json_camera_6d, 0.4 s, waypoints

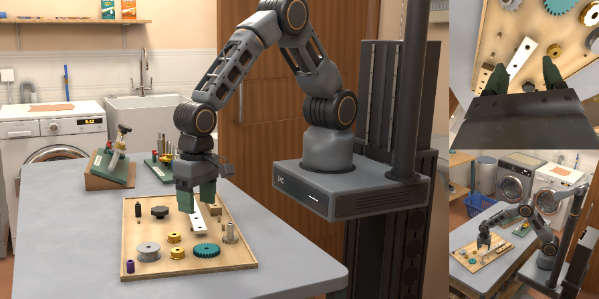R -61 117 1023, 1 97 24, -60 20 -78, 63. Base. Camera 439, 0 -97 -24
{"arm": {"position": [-0.061, 0.117, 1.023], "rotation": [0.802, 0.139, -0.581, -0.597, 0.199, -0.777], "gripper": 0.063}, "base": [0.000, 0.000, 0.000]}

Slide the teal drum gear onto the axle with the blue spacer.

{"arm": {"position": [-0.038, 0.165, 0.935], "rotation": [0.876, 0.108, -0.470, -0.483, 0.209, -0.851], "gripper": 0.063}, "base": [0.000, 0.000, 0.000]}
